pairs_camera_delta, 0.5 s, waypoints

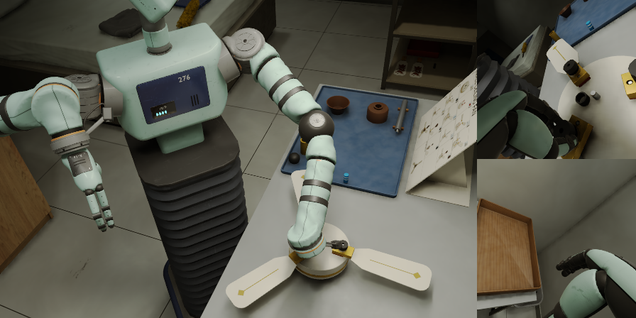R -251 86 836, 10 73 67, 38 60 -71, 81, tips 13 -10 103, 18 89 104, 3 90 105. L 169 250 1246, 9 73 67, 20 65 -73, 17, tips 20 -26 103, 16 -58 105, 3 -53 103. Base. Camera 1938, -10 -73 -67

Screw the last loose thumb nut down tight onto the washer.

R: position x=+1 y=+0 z=+0 rotation rx=+0.0 ry=-0.1 rz=+0.1 | L: position x=+3 y=+1 z=+3 rotation rx=-0.4 ry=-3.7 rz=-3.5 grip=-1 thumb thumb_x=+0 thumb_y=+1 thumb_z=+0 index index_x=+0 index_y=+0 index_z=+0 middle middle_x=+0 middle_y=-1 middle_z=+0 | base forward=+0 left=+0 turn_left=+0.0
